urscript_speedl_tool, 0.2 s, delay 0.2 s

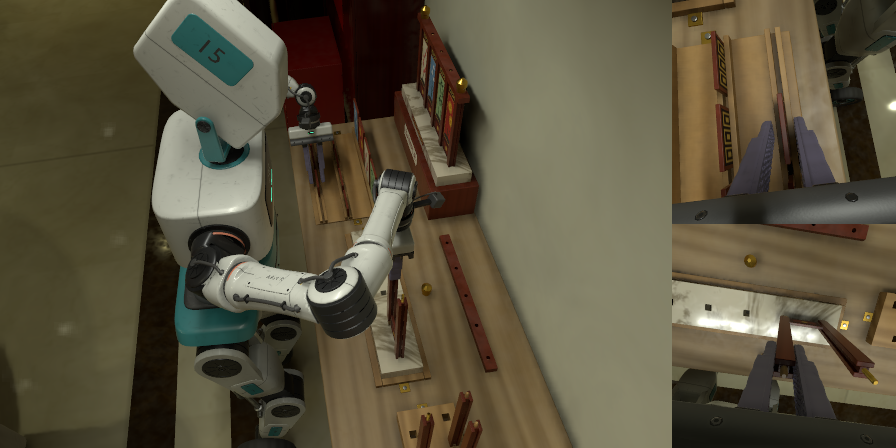R 71 1002 723, 0 100 1, 15 1 -99, 20. L -127 1223 1238, 6 90 -43, -99 0 -15, 25. Base. Camera 2029, -4 76 65, 100 6 0

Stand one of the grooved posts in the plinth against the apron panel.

speedl(in_tool([0.000, 0.000, 0.000, 0.00, 0.00, 0.00]), a=5) # right
rq_move(255) # right
speedl(in_tool([0.000, 0.000, 0.000, 0.00, 0.00, 0.00]), a=5) # left
rq_move(206) # left
set_base([0.000, 0.000, 0.00])
